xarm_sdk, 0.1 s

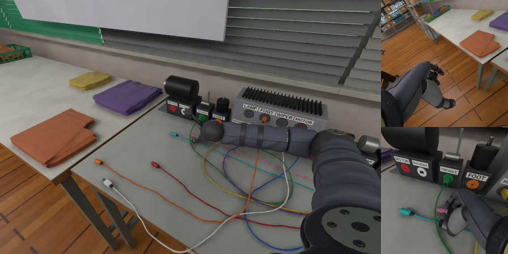R 599 -357 797, 45 25 -86, 49 -87 0, 2, tips 17 34 106, 18 57 108, 7 44 67, -10 40 60, -21 40 54. L 429 382 1091, 9 -24 -97, -94 -34 -1, 51, tips 15 -2 124, 15 -92 125, 6 -43 74, -10 -40 66, -21 -39 59. Base. Head -31 38. Camera 124 -44 1302, 68 -41 -61, -51 -86 0
right.set_servo_cartesian([598.7, -356.6, 797.0, -180.0, -31.2, 29.4])
right.set_gripper_position(15)
right.move_thumb(17.4, 33.6, 106.2)
right.move_index(18.4, 57.0, 108.1)
right.move_middle(6.5, 43.5, 67.4)
right.move_ring(-9.6, 40.1, 59.9)
right.move_little(-20.7, 40.0, 54.4)
left.set_servo_cartesian([429.0, 381.6, 1091.3, -179.6, -14.9, -70.0])
left.set_gripper_position(450)
left.move_thumb(15.2, -1.6, 124.2)
left.move_index(14.9, -91.5, 125.1)
left.move_middle(5.6, -43.2, 74.4)
left.move_ring(-9.7, -39.9, 66.3)
left.move_little(-21.1, -38.9, 59.4)
base.move(0.0, 0.0, 0.0)
head.move(-31.0, 38.0)

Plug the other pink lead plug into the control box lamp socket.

right.set_servo_cartesian([597.0, -357.7, 798.9, -179.4, -31.5, 28.6])
right.set_gripper_position(0)
right.move_thumb(19.9, 53.6, 94.2)
right.move_index(22.9, 38.0, 95.1)
right.move_middle(6.5, 43.5, 64.3)
right.move_ring(-9.7, 40.5, 57.8)
right.move_little(-20.6, 39.8, 53.2)
left.set_servo_cartesian([429.3, 381.2, 1091.2, -179.7, -14.9, -70.0])
left.move_thumb(15.8, -1.5, 124.3)
left.move_index(15.2, -91.4, 125.0)
left.move_middle(5.6, -43.2, 74.5)
left.move_little(-20.8, -38.8, 59.5)
